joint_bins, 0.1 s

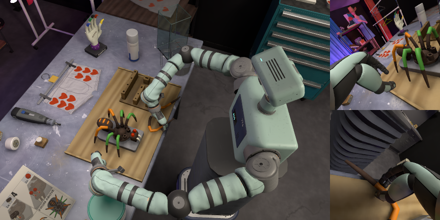R joints 61 50 -76 92 135 -78 -64, 384 -128 989, 1 1 -100, -60 80 0, 15, tips 13 25 104, 20 53 105, 5 52 105. L joints 72 37 -62 44 145 -62 -29, 637 123 1124, -5 -40 -92, -63 73 -28, 12, tips 13 -22 104, 13 -57 106, 6 -37 62. Torso joints 403. Base. Camera 401 546 2173, -2 -55 -83, -100 -3 5

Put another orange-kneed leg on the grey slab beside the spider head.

128 128 128 128 128 128 128 28 128 130 128 128 127 128 128 128 128 128 128 128 128 128 128 128 39 128 128 128 128 128 128 128 128 128 128 128 128 128
